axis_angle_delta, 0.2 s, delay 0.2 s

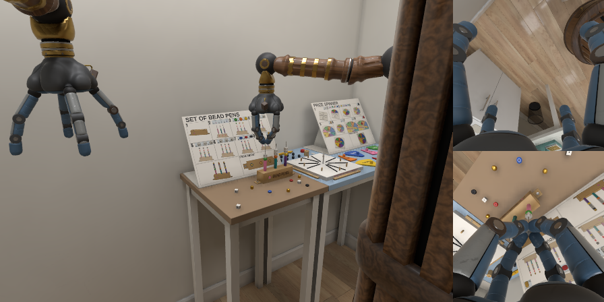R 591 -51 978, -1 0 -100, 98 19 -1, 8, tips 0 -13 179, 13 0 179, 0 15 179, -14 -1 179. L 419 572 1090, 0 0 -100, 26 -97 0, 195, tips 0 110 179, 110 0 179, 0 -110 179, -110 0 179. Base. Camera -261 470 1225, 89 -37 -28, -39 -92 -2

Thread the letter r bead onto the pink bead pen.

right position: 0.0 0.0 -0.9; rotation: -0.05 -0.98 -0.20 0.1; gripper: 0.0; thumb: 0.0 0.5 -0.3; index: -0.7 0.0 -0.4; middle: 0.0 -0.7 -0.4; ring: 0.7 0.0 -0.4
left position: 0.0 0.0 0.0
base: 0.0 0.0 0.0
